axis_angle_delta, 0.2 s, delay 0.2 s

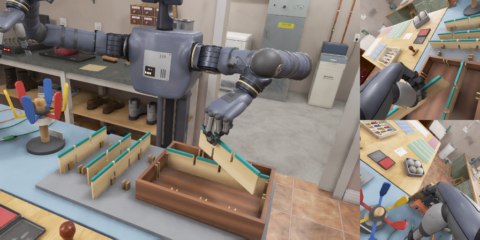R 550 -283 303, 0 0 -100, 100 0 0, 96, tips 15 -12 123, 21 106 124, 4 106 125, -13 107 122, -28 104 102. L 540 361 180, -1 -4 -100, -77 64 -2, 0, tips 15 -40 124, 24 -55 125, 5 -54 126, -10 -43 55, -22 -42 50. Camera 1166 475 513, -86 -29 -42, -35 93 7

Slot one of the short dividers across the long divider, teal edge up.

right position: 0.0 0.0 0.0; rotation: -0.07 0.15 -0.99 0.1
left position: -2.2 5.8 -0.1; rotation: -0.02 0.00 -1.00 34.3; thumb: 0.1 -2.1 -0.9; index: -0.2 1.1 -0.4; middle: 0.1 1.1 -0.5; ring: 0.0 0.0 0.0; little: 0.1 0.1 0.1
